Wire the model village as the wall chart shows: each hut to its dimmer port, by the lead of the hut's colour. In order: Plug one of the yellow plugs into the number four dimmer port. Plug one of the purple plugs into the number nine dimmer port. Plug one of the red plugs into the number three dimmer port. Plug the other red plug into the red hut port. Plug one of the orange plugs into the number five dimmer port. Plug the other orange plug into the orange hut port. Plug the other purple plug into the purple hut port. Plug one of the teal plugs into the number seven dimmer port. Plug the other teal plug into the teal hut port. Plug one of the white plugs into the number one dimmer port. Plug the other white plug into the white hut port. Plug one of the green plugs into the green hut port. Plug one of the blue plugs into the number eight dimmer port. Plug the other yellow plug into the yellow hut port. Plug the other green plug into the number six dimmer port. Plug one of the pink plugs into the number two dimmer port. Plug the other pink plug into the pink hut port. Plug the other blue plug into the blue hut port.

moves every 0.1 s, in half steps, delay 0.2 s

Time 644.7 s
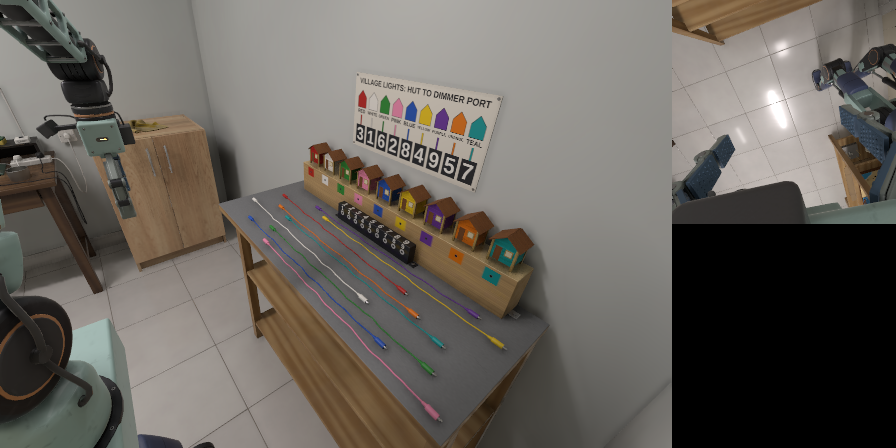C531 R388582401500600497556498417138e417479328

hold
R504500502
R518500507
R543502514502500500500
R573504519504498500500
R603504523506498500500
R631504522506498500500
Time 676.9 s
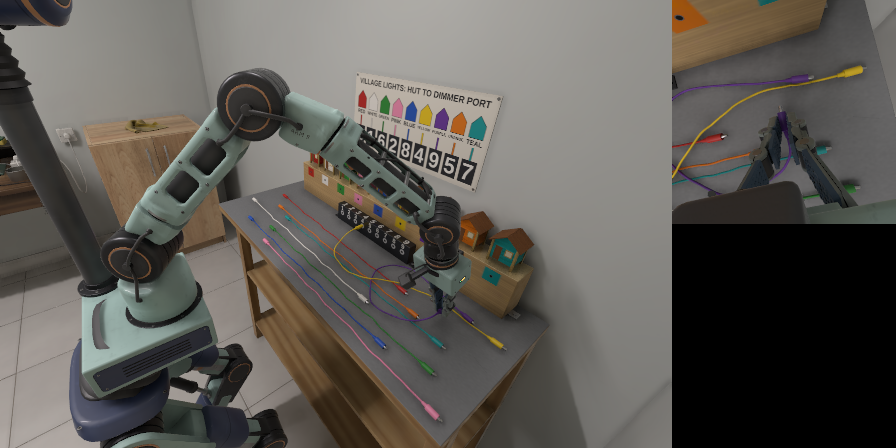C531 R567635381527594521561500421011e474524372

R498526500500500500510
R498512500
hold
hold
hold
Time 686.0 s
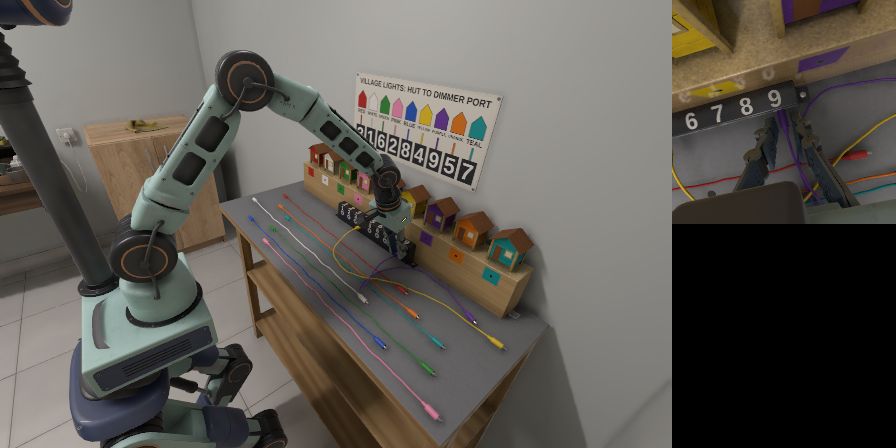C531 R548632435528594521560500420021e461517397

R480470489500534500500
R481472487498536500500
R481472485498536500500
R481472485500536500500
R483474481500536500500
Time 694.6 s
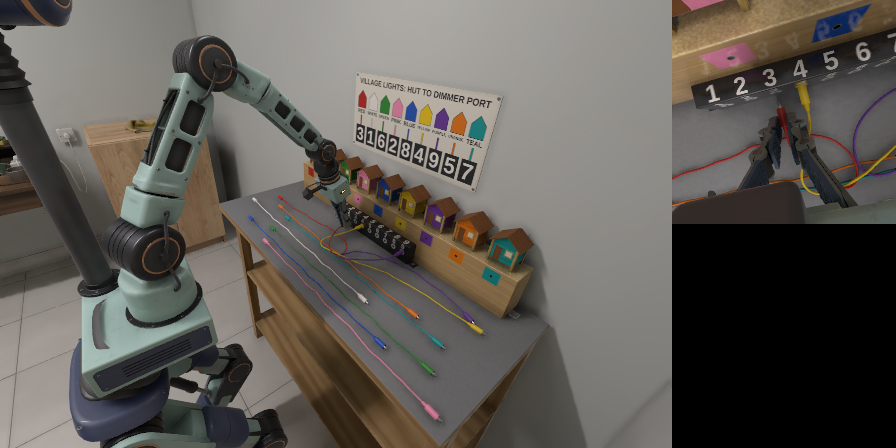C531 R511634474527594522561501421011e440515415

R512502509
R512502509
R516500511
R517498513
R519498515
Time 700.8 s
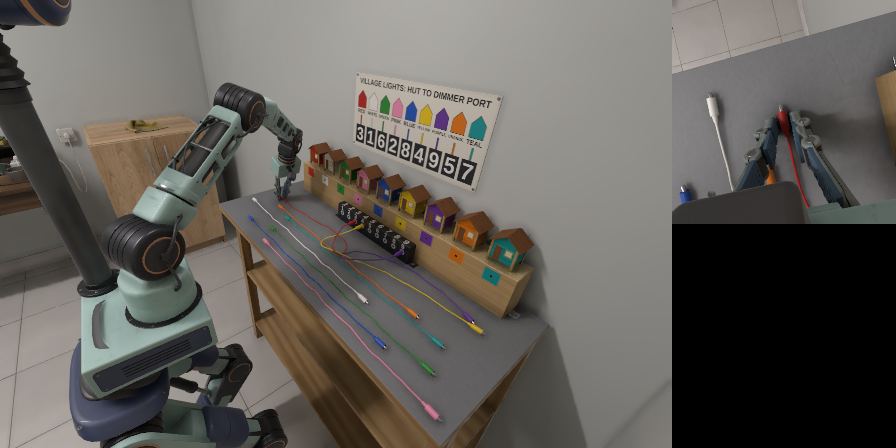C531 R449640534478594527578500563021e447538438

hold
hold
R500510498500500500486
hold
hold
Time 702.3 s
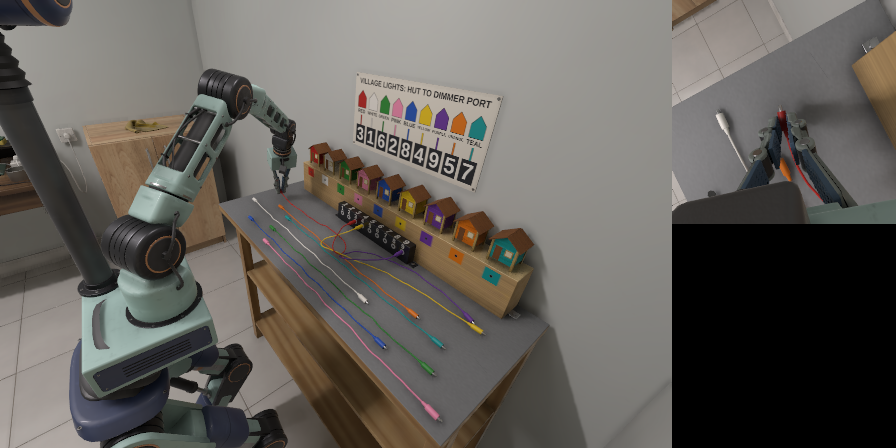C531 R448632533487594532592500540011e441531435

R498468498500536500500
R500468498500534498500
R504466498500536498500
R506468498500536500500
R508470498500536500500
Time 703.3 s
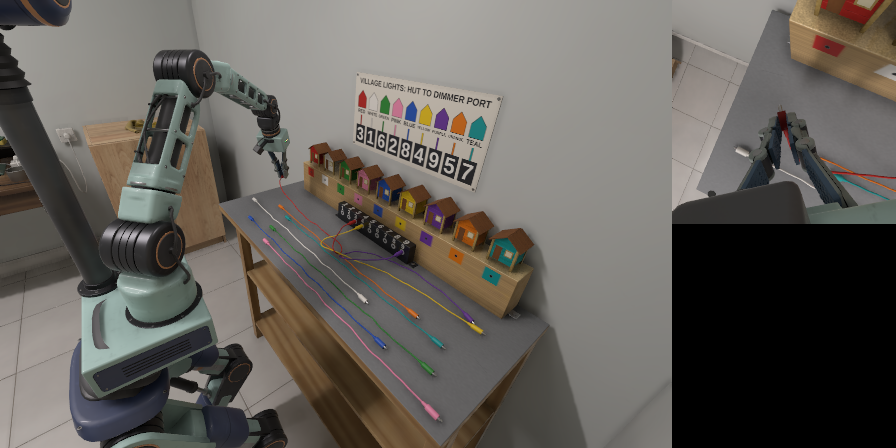C531 R452616532510594533596500472011e423521430

R527500513500534498500
R527504515500536500500
R525504519502536500500
R525506519500536498500
R523506521500536498500
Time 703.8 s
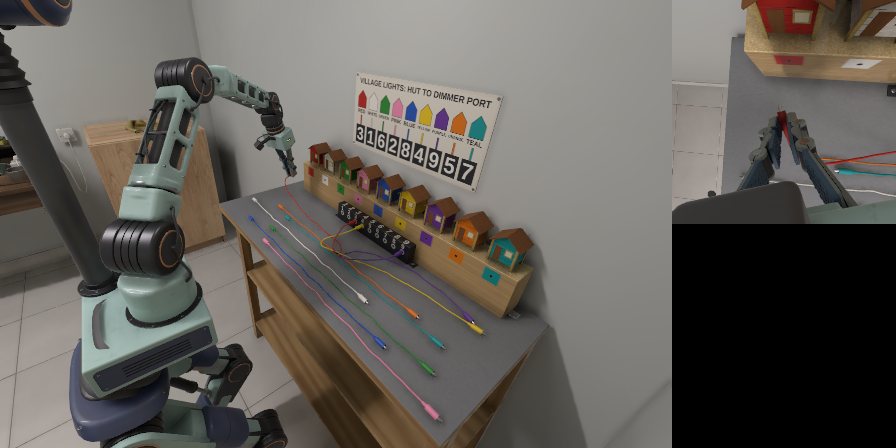C531 R460616535519594527581500442011e420525435

R523508523502534498500
R525508521502522498500
R525508519500510500500
R517504513500504500500
hold
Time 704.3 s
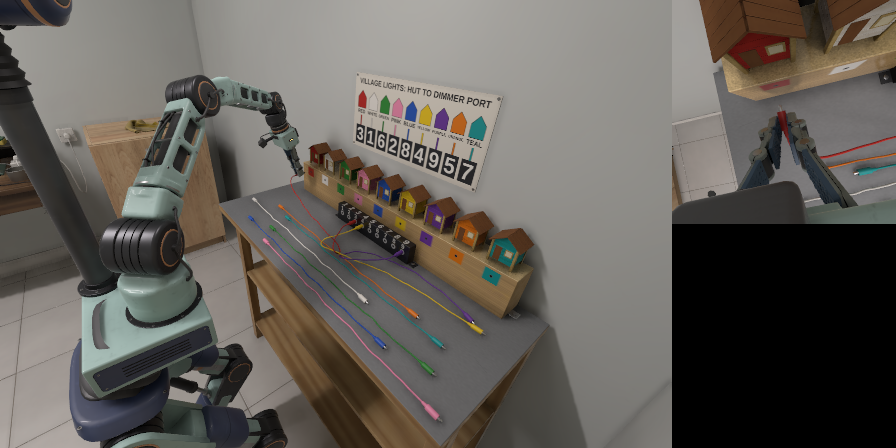C531 R467618541527594521562500422011e420537446

hold
R500500500
hold
hold
hold
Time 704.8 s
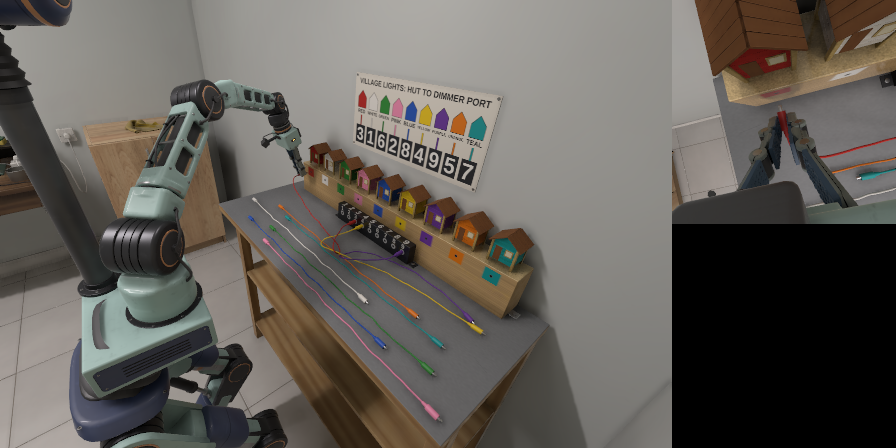C531 R468618542527594521562500421011e420538446

hold
hold
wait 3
R506498504500502500500
R510498508
R512500511500502502500
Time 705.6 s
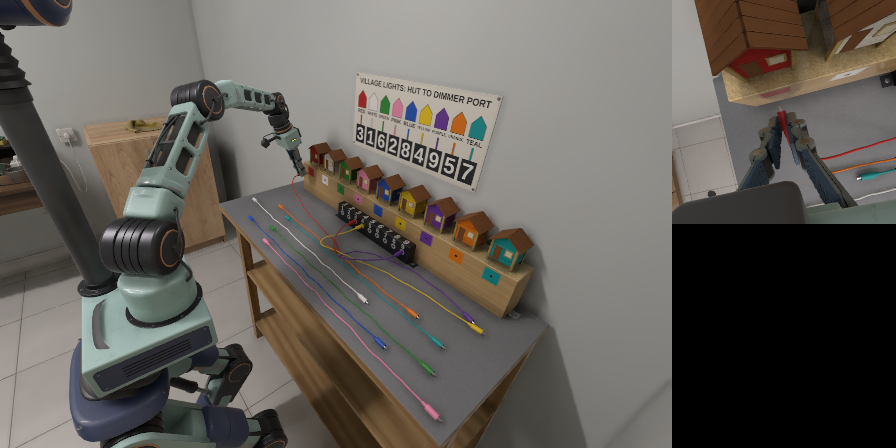C531 R468618542527594521562500421011e420539447

R512500511
R514500511
R518500511
R519500515
R521496515
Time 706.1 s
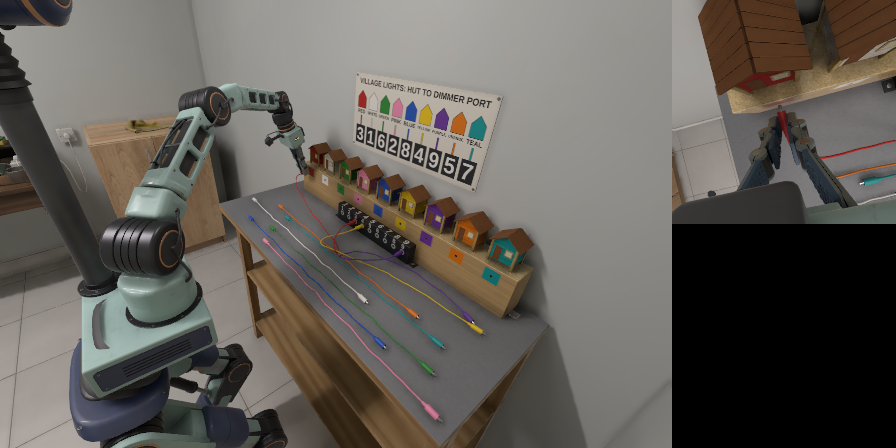C531 R471617545527594520561500421011e423542449

R519496515
hold
R506498504
R496500498
R496500496
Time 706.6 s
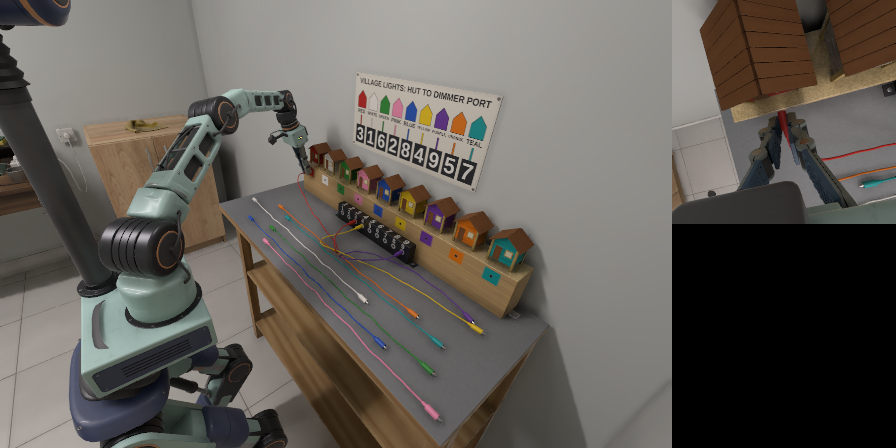C531 R473617546525595519561500421011e426547451

hold
hold
R496500498498500500510
hold
R498498498
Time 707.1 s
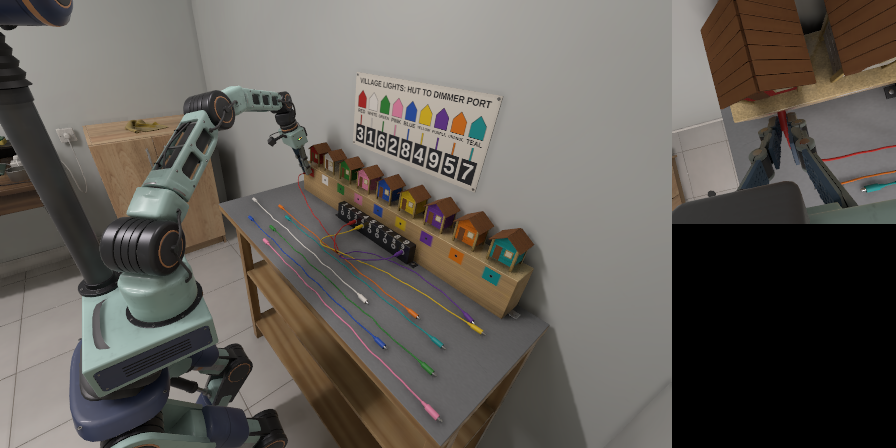C531 R473618546527594521561500421011e424544449

hold
R498498498
R490486494500498500500
R483472487500494500500
R479470481500484500500
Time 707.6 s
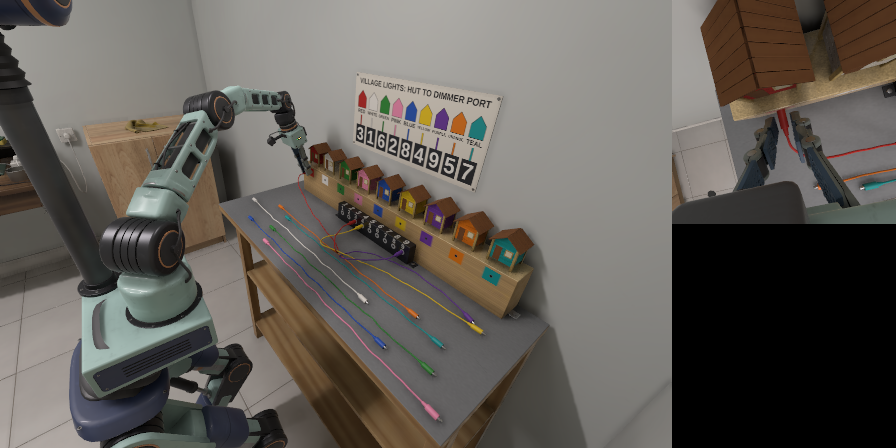C531 R472617545527594520561500421021e423543449

R475482477500472500500
R473492475500466502500
R473496473500464502500
R473500473498464500500
R473502473498464500500
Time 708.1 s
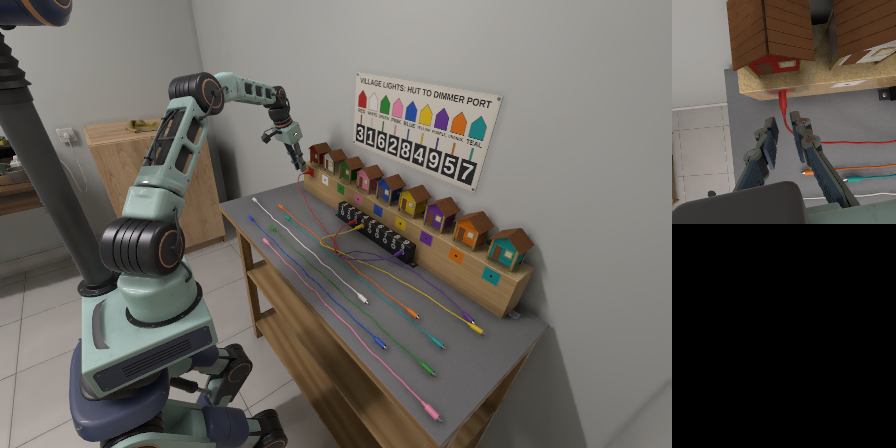C531 R466612540522594527577500436021e422529439

R475502473498464502500
R479502471500464502500e507470468
R479504469500466502500e507472468
R481504467498466500500
R486506465498464500500
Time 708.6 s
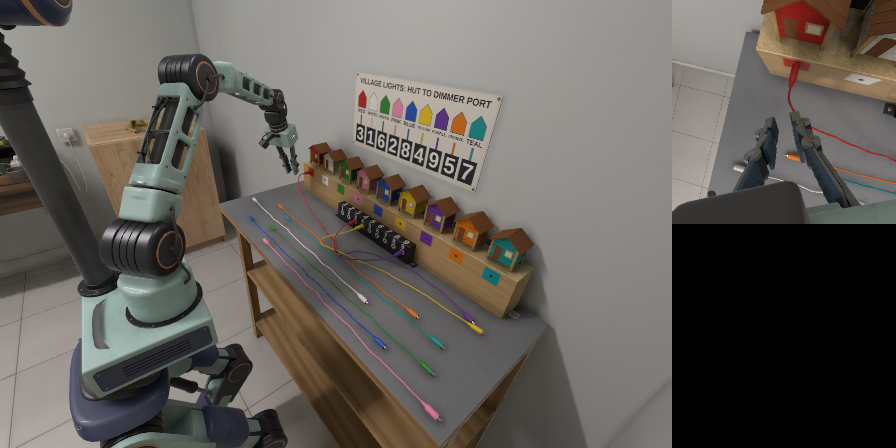C531 R460612533513594532593500463021e423522432

R488508465500464502500
R490510465500466502500
R492510466498466502500
R494512464498464502500
R494514466500464502500
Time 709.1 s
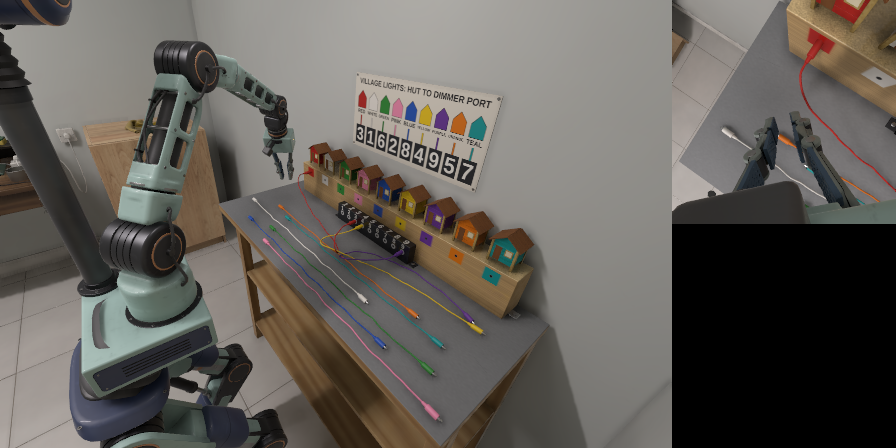C531 R455614523501594535600500499021e430516422

R493520472500464500500
R491528478498464500500
R491534486498464502500
R492534494500466502500
R492536500500466500500
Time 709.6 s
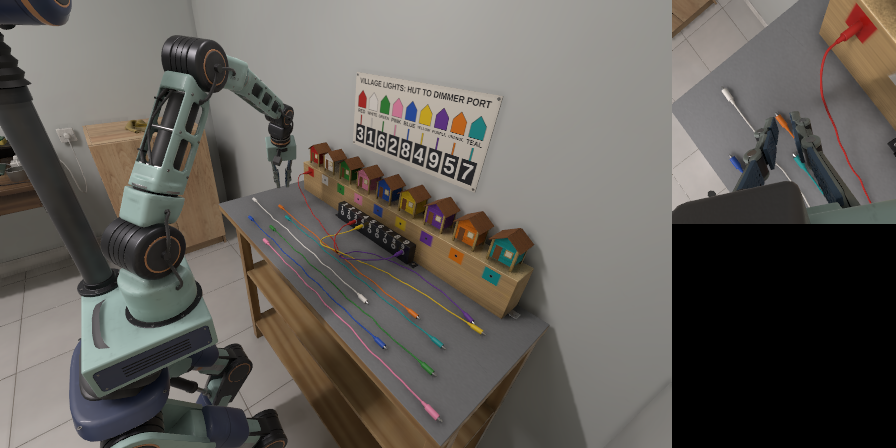C531 R453619515490594533596499530021e435515418

R490536506500466500500
R490534510500472500500
R494530510500480500500
R496518506500488500500
R500506502
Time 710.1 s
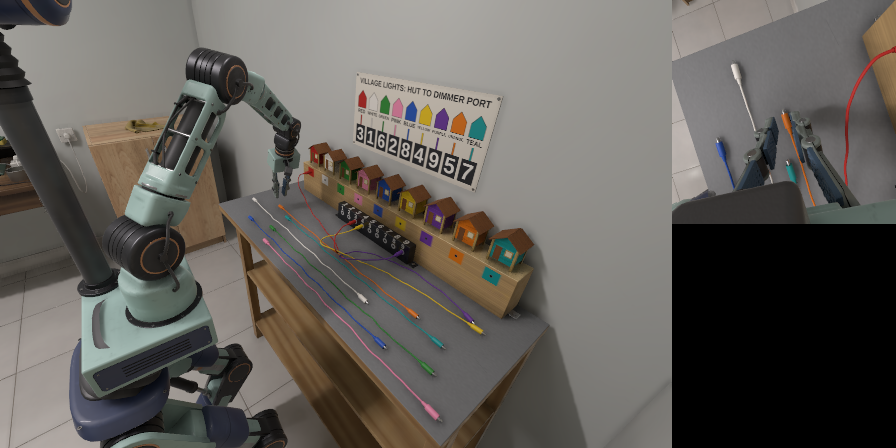C531 R451628516481594528582500557021e443521423

hold
hold
R504518494
R507534488
R506540490
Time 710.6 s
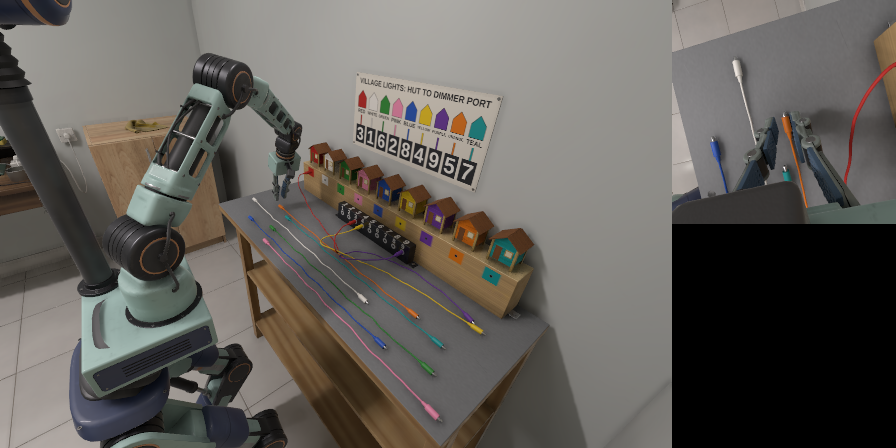C531 R451632516479594527579500562021e445523425

R504536494
R502532496500502500500
R500524498
R500512500
hold
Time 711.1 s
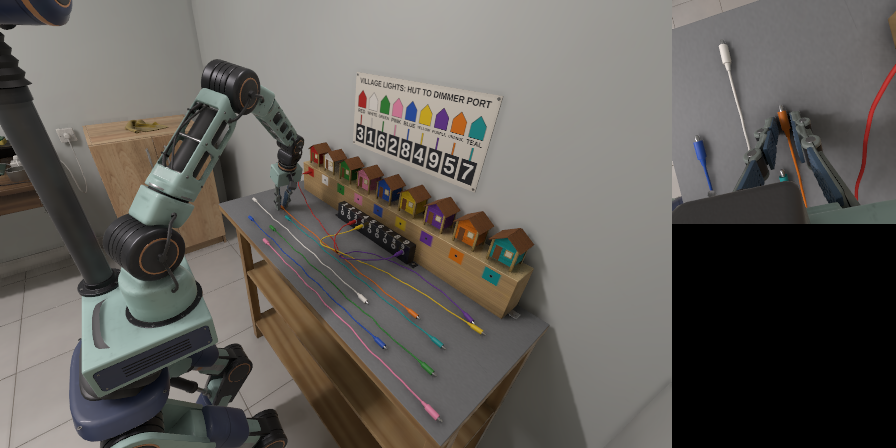C531 R452641514479594527579500561021e447526426

R500508500498500500490
R500508500498500500490
R500508500500500500490
R498508500500500500493
R498508500500500500494
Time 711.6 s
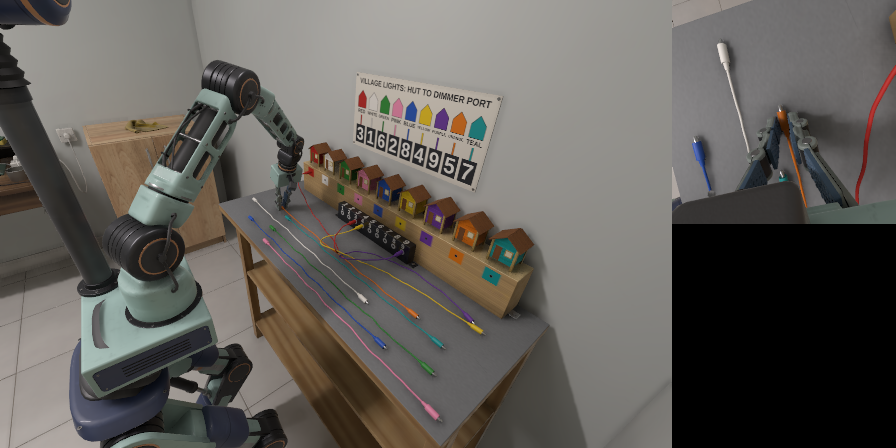C531 R452641515479594527579500561012e447526427

R498508500500500500494
R500506500500500500494
hold
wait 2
R500482500500504500500
R502456496500510500500
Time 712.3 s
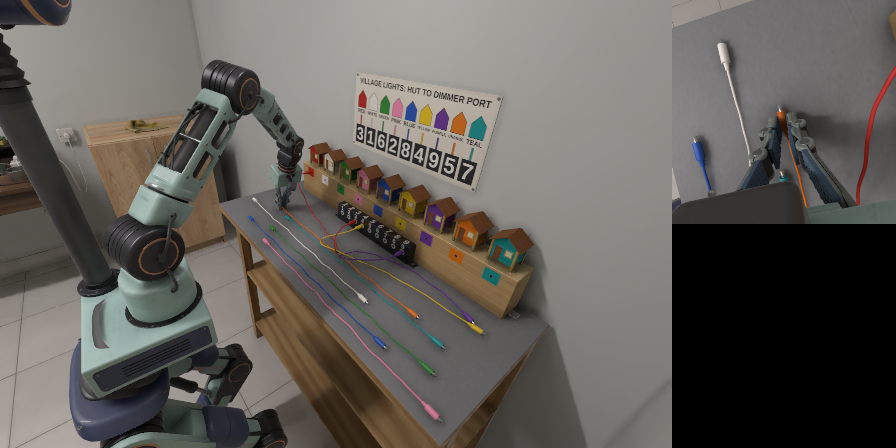C531 R452641514479594528579500561011e447526426

R507430486500522500500
R515420477500532500500
R528420465498536500500
R538430458498536500500
R552452450500536500500
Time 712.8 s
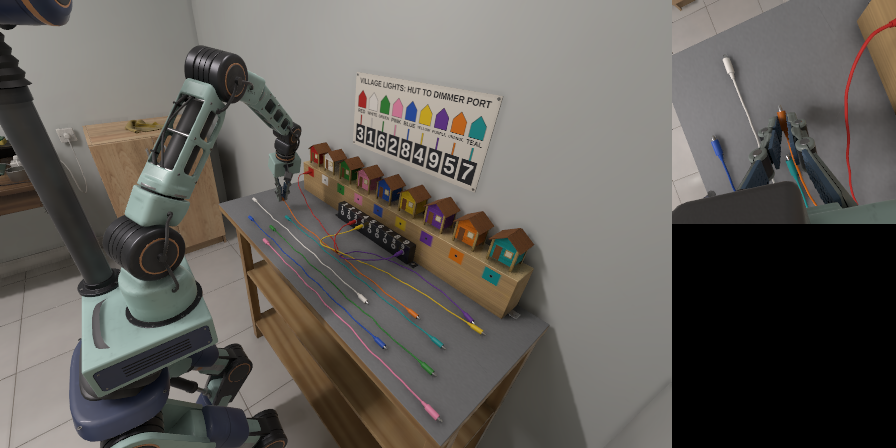C531 R454628512484594531588499548011e442518419

R563472443500536500500
R567488439498536502500
R569498439498536500500
R569502439500536500500
R571500439500536500500
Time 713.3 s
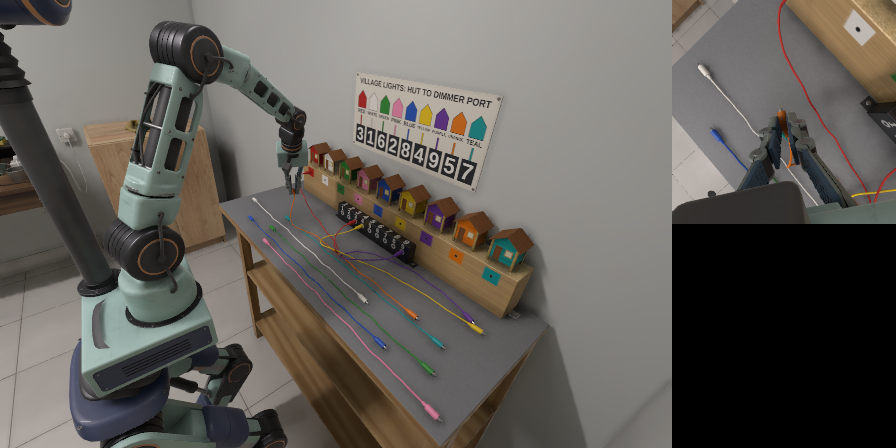C531 R468616497495594534599500515011e436509406

R571500439498536500500
R569502441498536498500
R569502441498536498500
R569500439500536498500
R571500439500536500500
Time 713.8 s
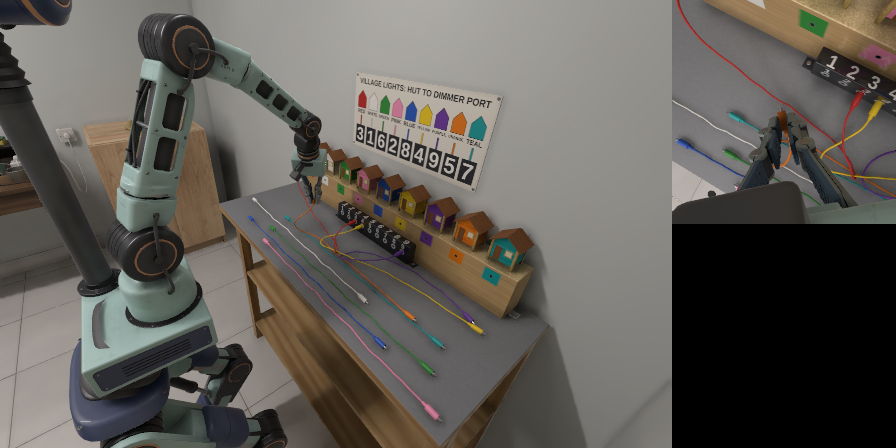C531 R489617479508594533597500477011e436506399

R569502441498536500500
R571502441498536500500e502502502
R569506445500536498500
R566520455500536498500
R564538467498536498500
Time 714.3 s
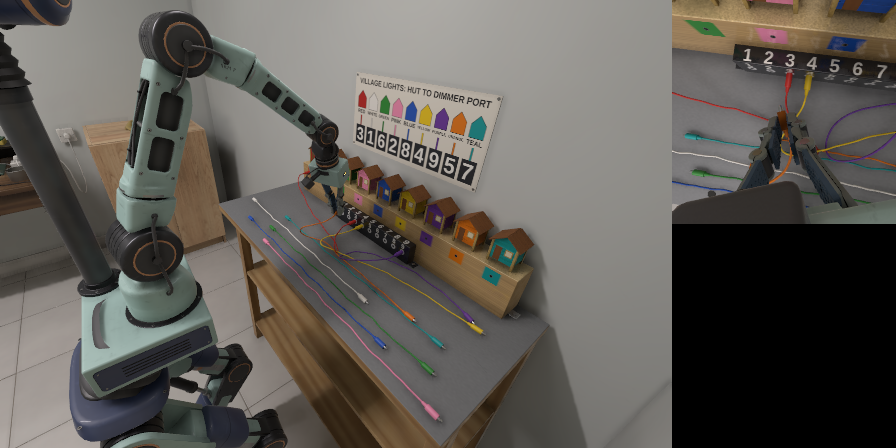C531 R506617464517594529586501449011e437506397

R549556490498532498500
R534564510500528498500
R521558515500520498500
R515546515500512498500
R508524508
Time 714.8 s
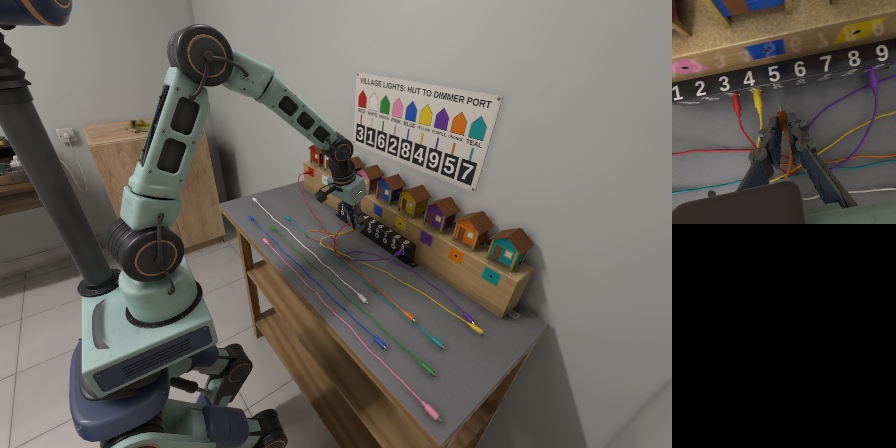C531 R521629458525594522566500424011e443511405

hold
hold
hold
R502498506
R504496510
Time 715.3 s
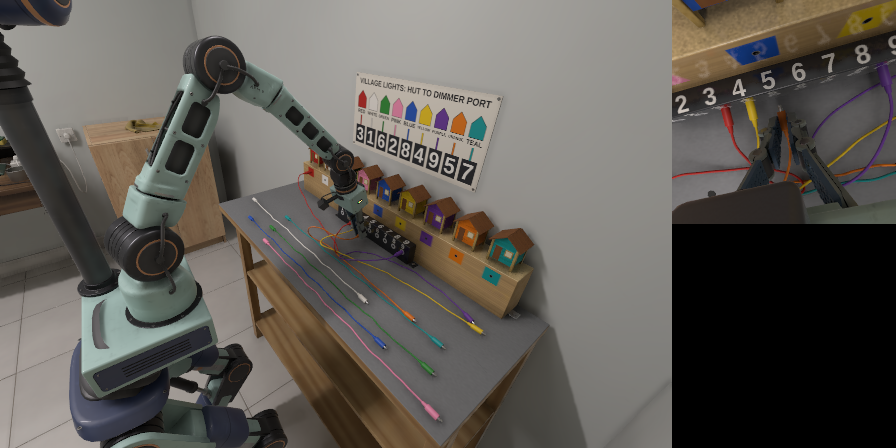C531 R523635460527594521561500421011e446515410

R508498510
R512500511
R516500511
R515500513
R517496515
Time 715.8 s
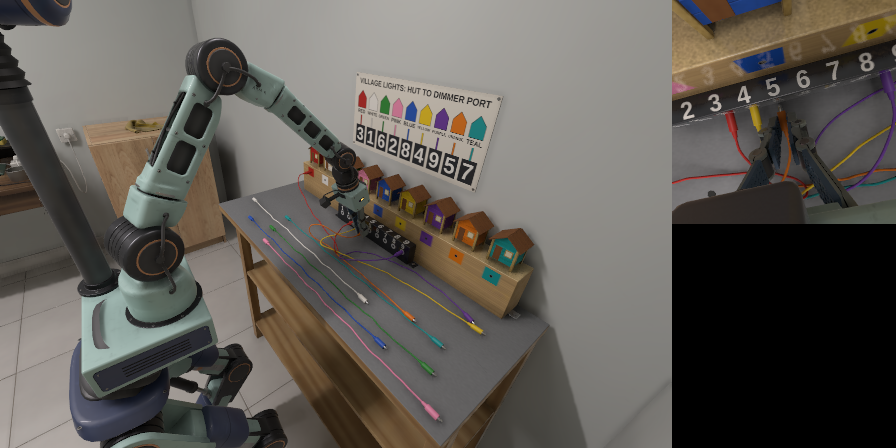C531 R525634462527594521561500421011e447516411

R521494517
R519494517
hold
R504498504
R496500498504500496500
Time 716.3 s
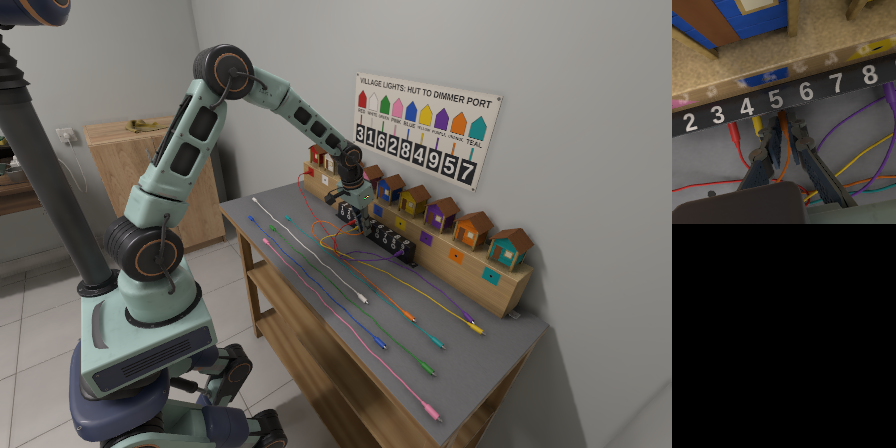C531 R527634465525595519561500421011e449518414

R496500496
hold
R496500498
hold
R496500498500500500510
hold
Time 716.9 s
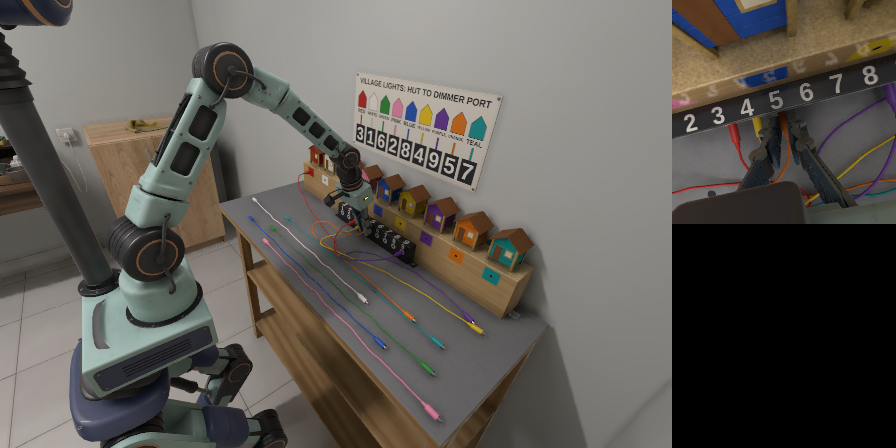C531 R527634464527594521561500421011e448517412

hold
hold
R498496498
R490480492500502502500
R483462485500506500500
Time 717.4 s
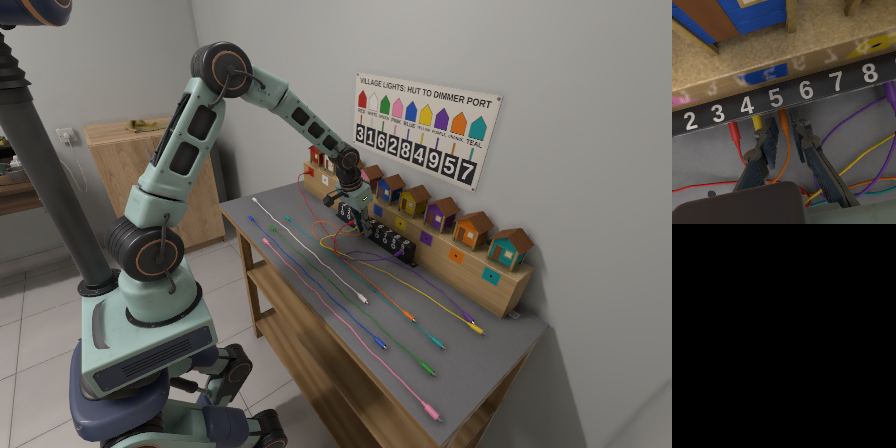C531 R527634464527594521561500421021e448517412

R471446479500518500500
R463442472500530500500
R468444458498536500500
R478452447498536500500
R499468436500536500500
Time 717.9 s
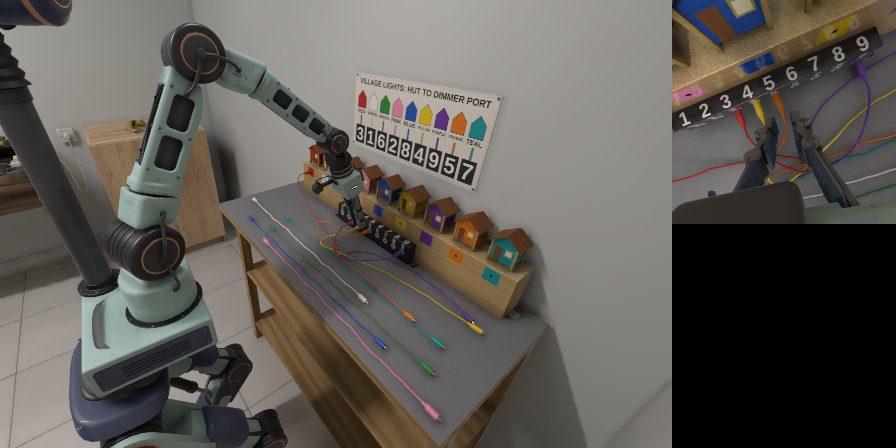C531 R520622458530594517548501412021e438510408

R515484429500536500500
R525494427498536500500
R531498429498536500500
R533500429498536500500
R533502427498536500500
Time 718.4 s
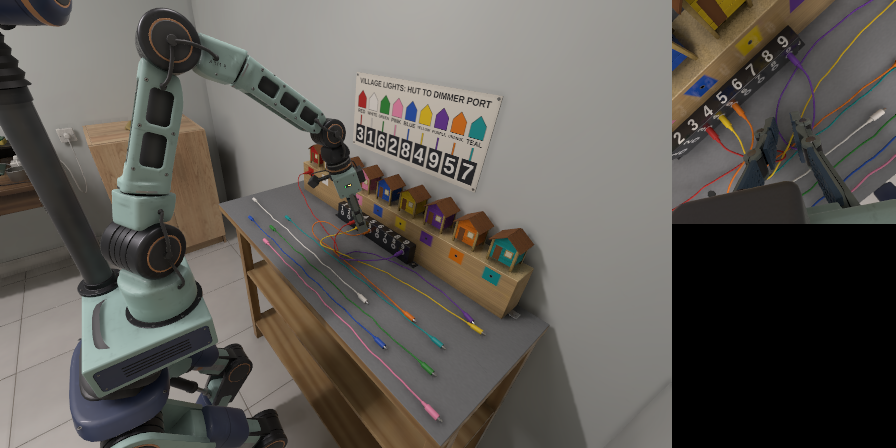C531 R522616440534594506515500401021e431506402

R531502427500536500500
R533500427500536500500
R533500427500536498500
R531502429498534498500
R531502429498534500500
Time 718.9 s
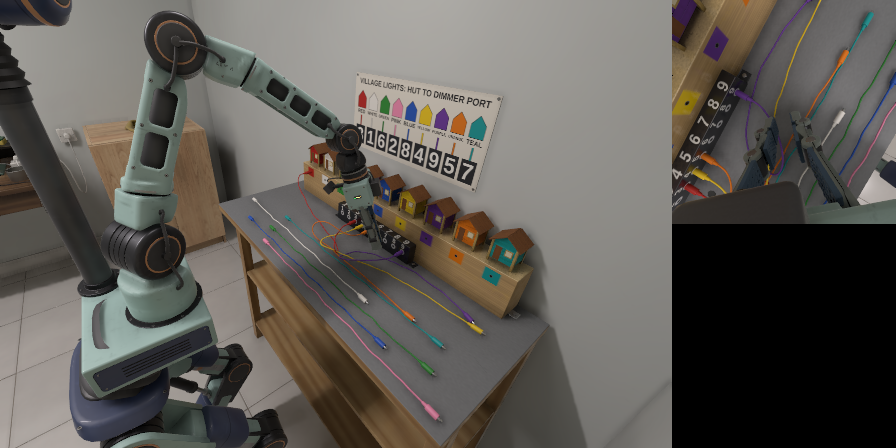C531 R532616418533594493478501402021e435508404

R535500430500536500500
R533502427500536500500
R533504429498534498500
R533512431498534498500e537526524
R533522433500536500500
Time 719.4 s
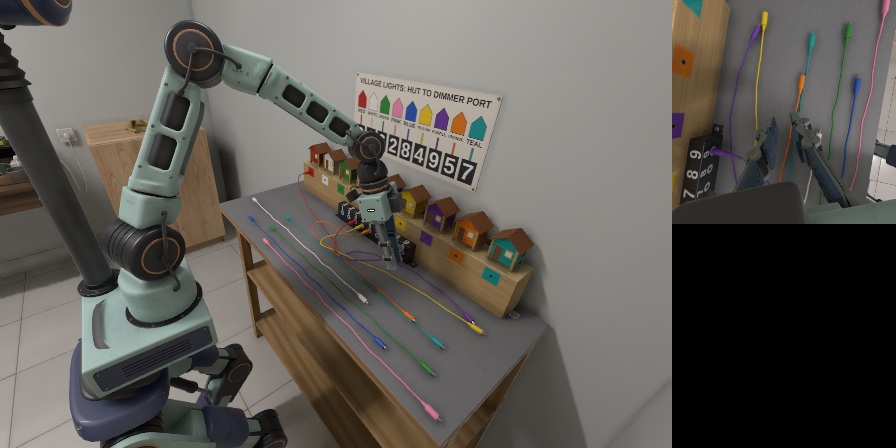C531 R541617399529594482447500415021e442512407

R533540441500536500500
R530550451500534498500
R524550467498526498500
R515542481498516498500
R506524492500508498500
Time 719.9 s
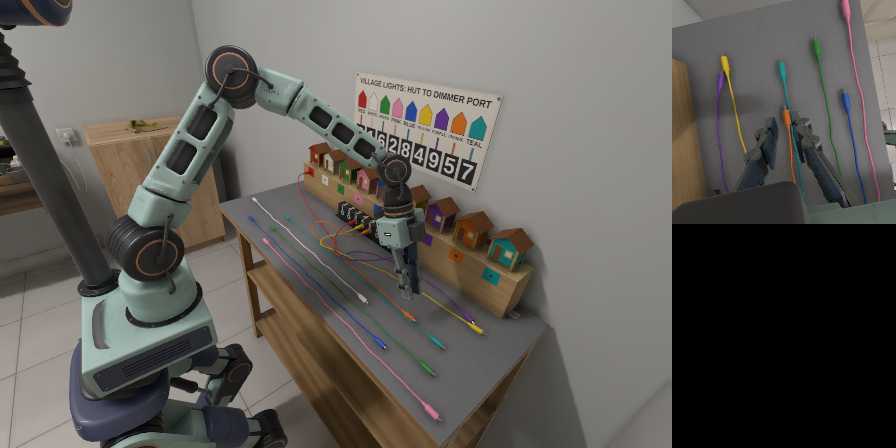C531 R549628384521594474423500436021e456522413

hold
hold
R500500500
R500502502
R496512506
R491522514
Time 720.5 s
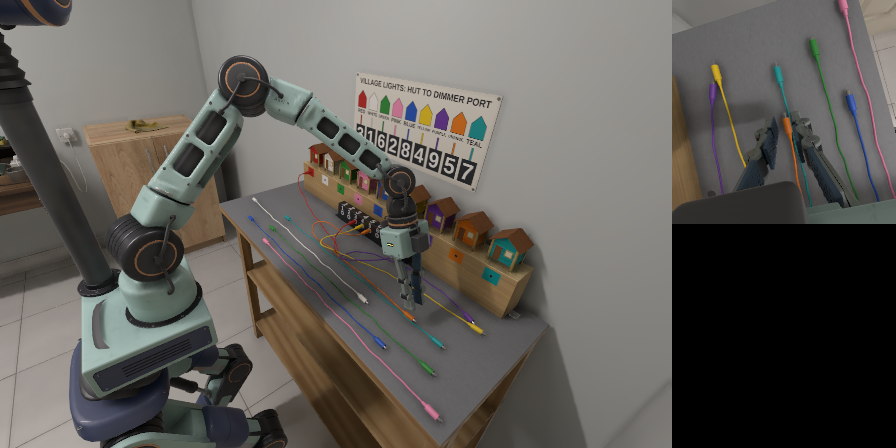C531 R550631383521594473421500439021e458524414

R489530516
R491532512
R494530508
R500522506
R508512506
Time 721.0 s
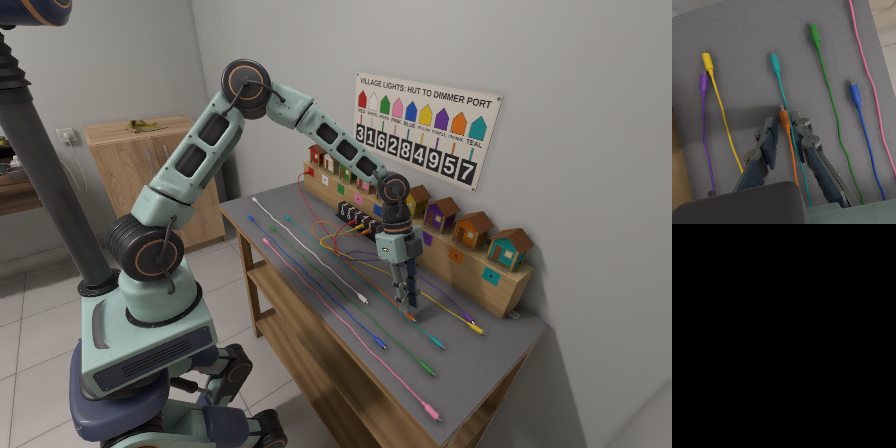C531 R548638386521594473421500439021e459527417

R518504511
R521500517
R521502517
R514510511
R504516502
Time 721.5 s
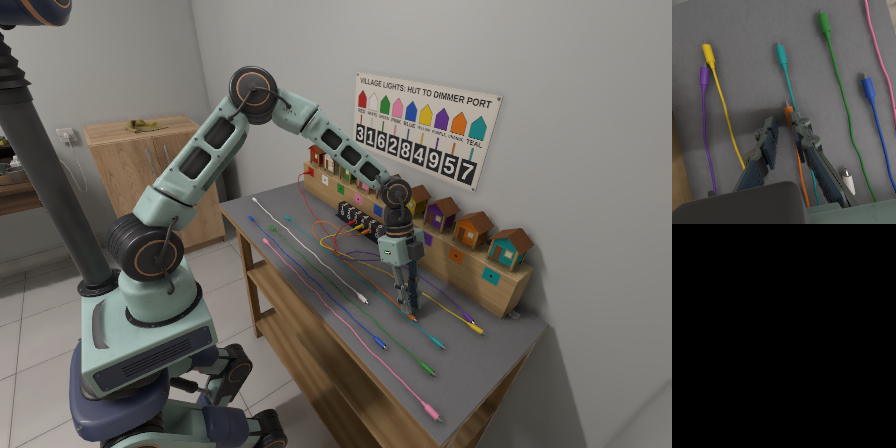C531 R551640389521594473421500439021e462530419

R500516500500500500479
hold
R500516500
R502514500502500500500
hold
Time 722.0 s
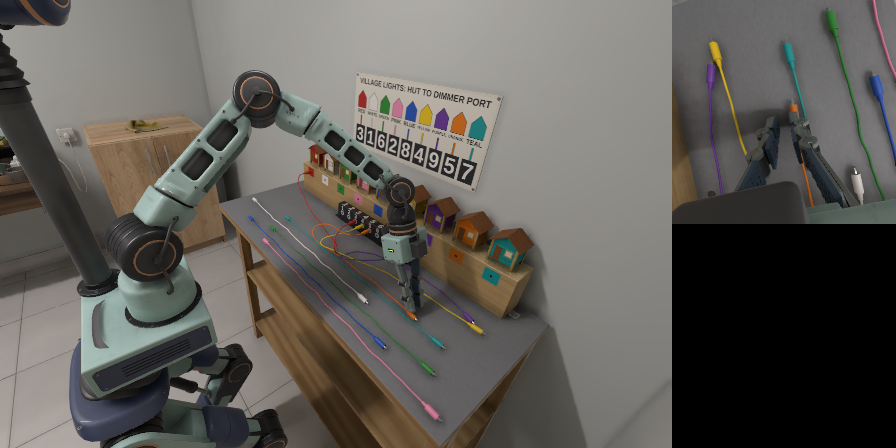C531 R552640390521594472421499439012e462531419

hold
hold
R498506496500500500521
hold
hold
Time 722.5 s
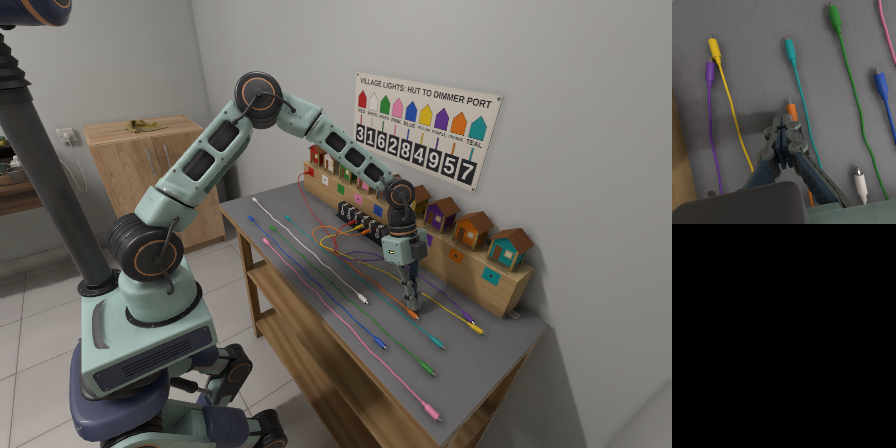C531 R553641391521594473421500439000e463531419

hold
hold
hold
R498492500
R500472500
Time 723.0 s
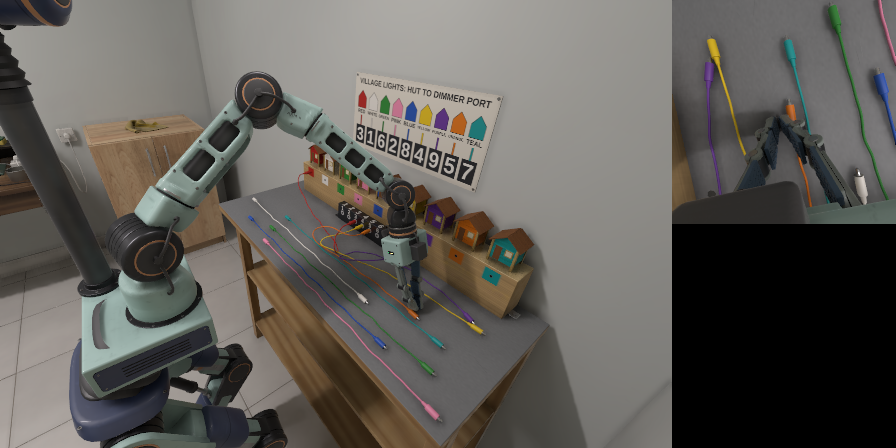C531 R552642390521594473421500439018e463531419

R498456496
R494448490
R489458479
R483480471
R485496473
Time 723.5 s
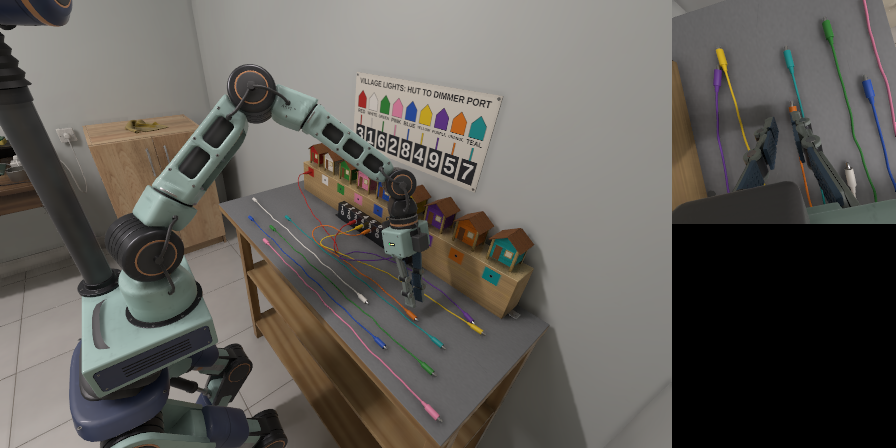C531 R551632389521594473421500439021e459526416

hold
hold
R500500500
hold
hold
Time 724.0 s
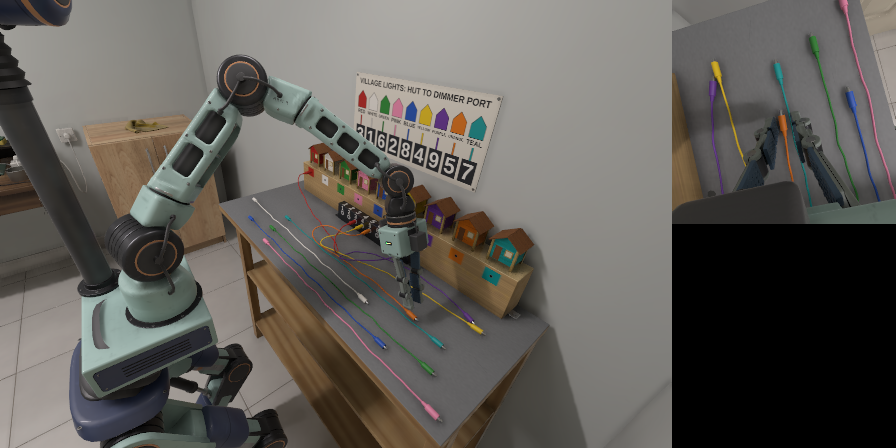C531 R549631385521594473421500439021e458524415

R516512493500504500496
R535526486500510500500
R541536482500512500500
R537538486500510500500
R522534491500506500500
R508530496
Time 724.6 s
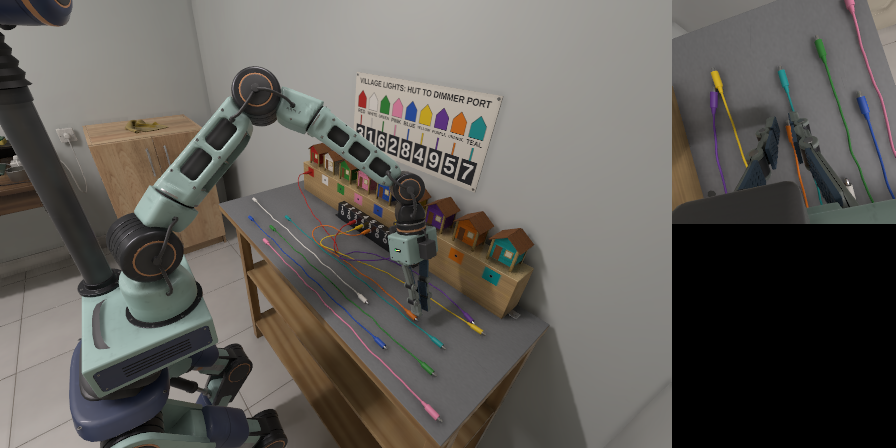C531 R555635382519594472418500443017e465530415

R492516494
R480504493
R476498503
R475500517
R479500527
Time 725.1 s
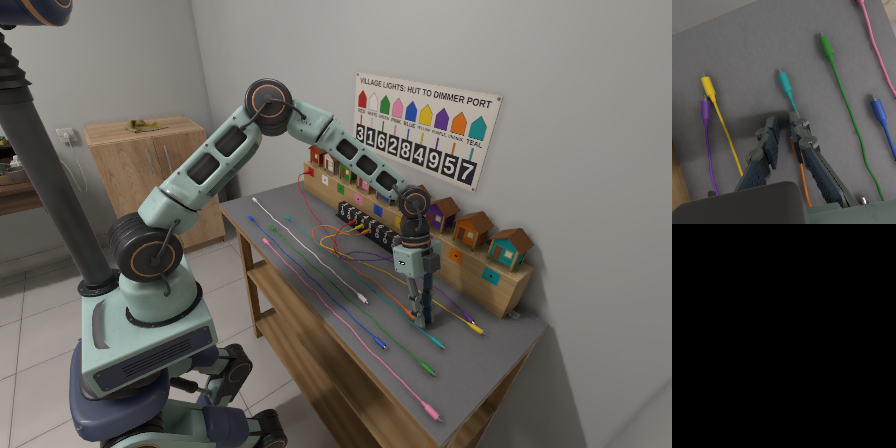C531 R556641380518594471416500446017e468533416

R481500529
R483502525
R487502519
R493502512
hold
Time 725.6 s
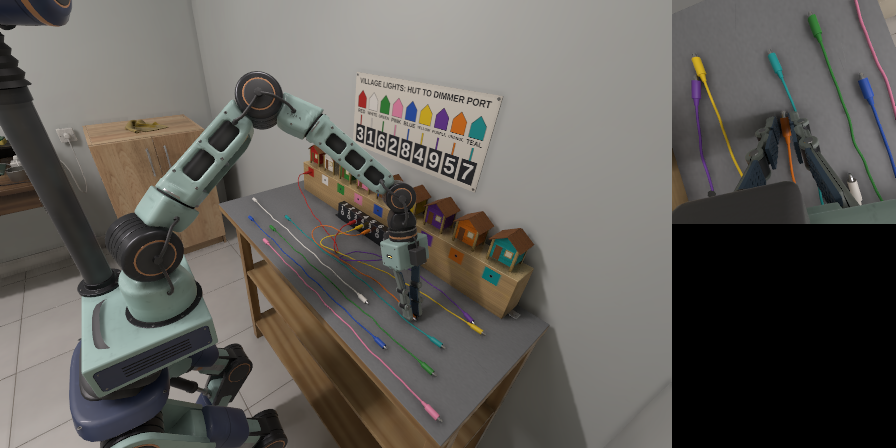C531 R550642386519594471416500446017e462531420

hold
R500500500500500500483
hold
hold
hold
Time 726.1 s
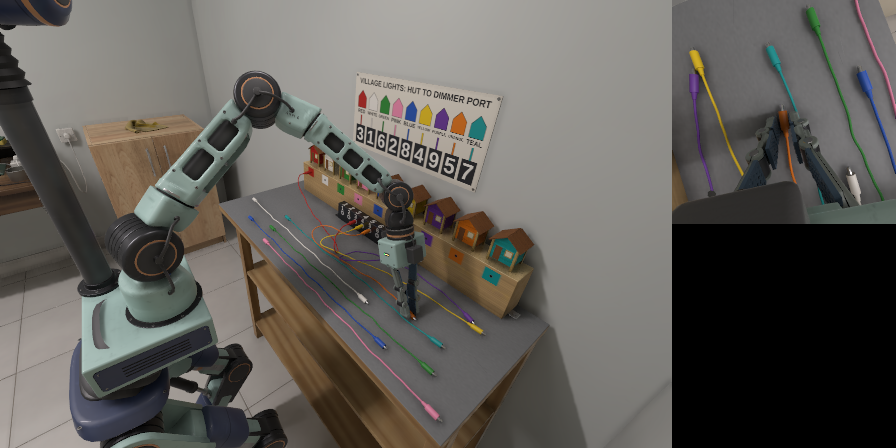C531 R549642387518594471416500446014e462531420

hold
hold
R500482500500496500500
R500466500500488500500
R498460500502478500500
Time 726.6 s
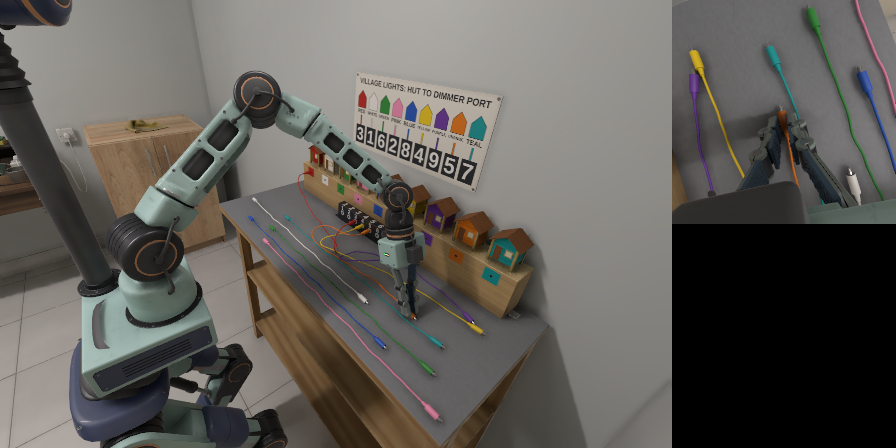C531 R549642387518594471416500446011e462531420

R496462500500470500500
R496462500500466502500
R498464500500466502500
R500464498500466502500
R500464498500466500500
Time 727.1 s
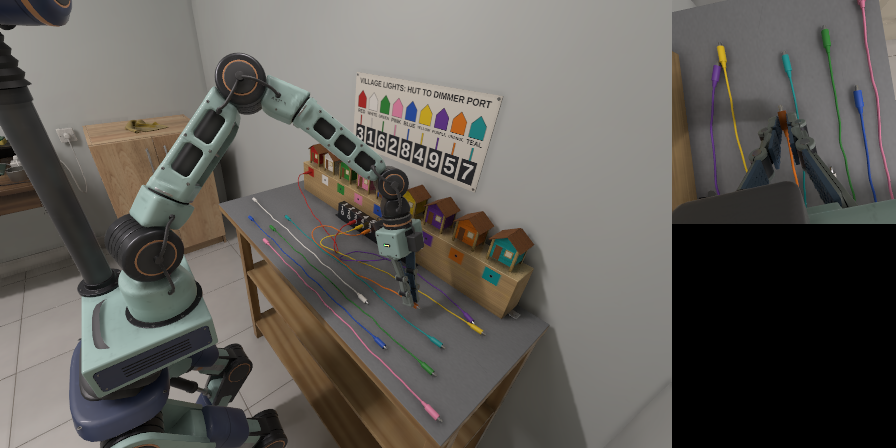C531 R549632387525594476430500429011e456522413

R500464502500466500500
R502466502500466502500
R508468508500466502500
R512470511500466502500
R515474515502466500500
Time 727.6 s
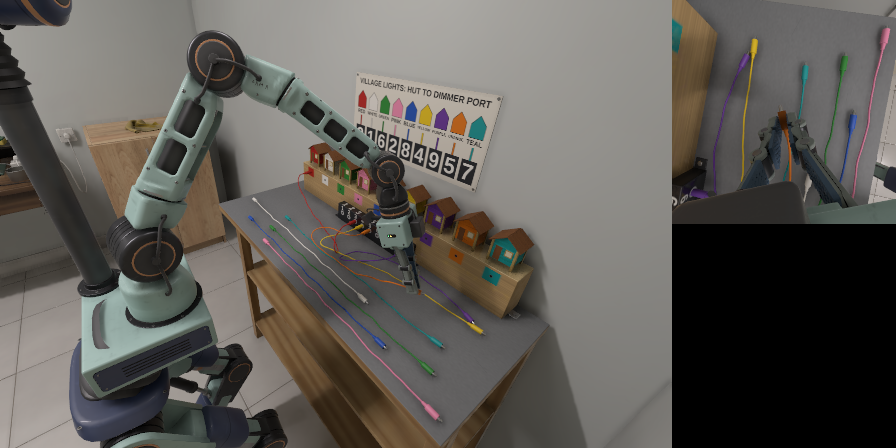C531 R549622388531594485457500410011e451513402

R519480517502466500500
R523488519500466500500
R527494523500466500500
R527498523500466500500
R527500521502466500500
